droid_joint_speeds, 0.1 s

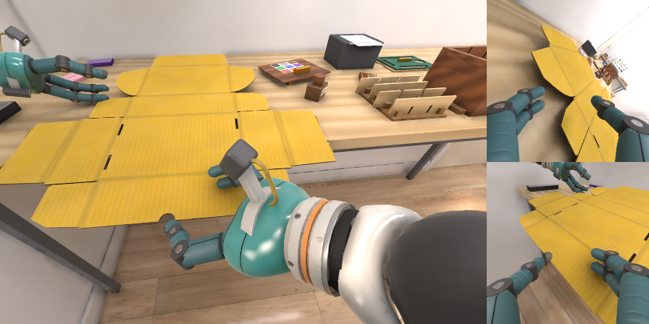R joints 6 23 -43 128 3 -46 94, 344 24 809, 63 62 -47, 74 -67 11, 70, tips 0 -44 146, 12 43 147, -12 43 147. L joints 57 27 20 34 78 -87 41, 636 232 853, 31 -88 -35, -59 -47 66, 70, tips 0 44 146, 12 -42 147, -12 -43 147. Torso joints 469. Base. Head -8 44. Camera 189 -11 1023, 71 -10 -69, -13 -99 0

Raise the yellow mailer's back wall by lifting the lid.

[-0.02, 0.00, 0.00, -0.07, -0.01, 0.09, -0.01, 0.45, 0.000, 0.000, 0.000, 0.000, 0.000, 0.000, 0.000, 0.000, 0.000, -0.10, -0.10, -0.01, 0.27, -0.02, 0.03, 0.15, 0.45, 0.000, 0.000, 0.000, 0.000, 0.000, 0.000, 0.000, 0.000, 0.000, 0.000, 0.000, 0.000, 0.00, 0.00, 0.00]
